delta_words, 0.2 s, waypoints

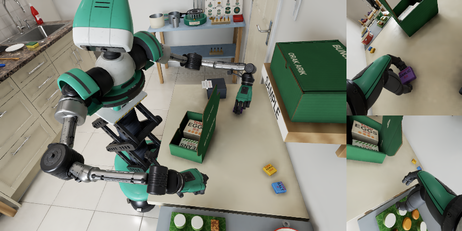R -14 655 314, -1 100 0, 87 1 50, 62, tips 15 8 125, 23 85 125, 6 85 125, -10 40 66, -21 39 59. L 285 765 822, 0 100 1, 44 -1 90, 51, tips 15 -13 124, 24 -79 125, 6 -79 125, -10 -40 66, -22 -39 60. Base. Camera 784, -8 69 72, 99 11 0

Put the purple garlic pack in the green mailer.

R right 0 open 1t500499500i500500501m500500500r500500500l500500499 L close 8t500496500i500505500m500505500r500499500l500500499 B500500500
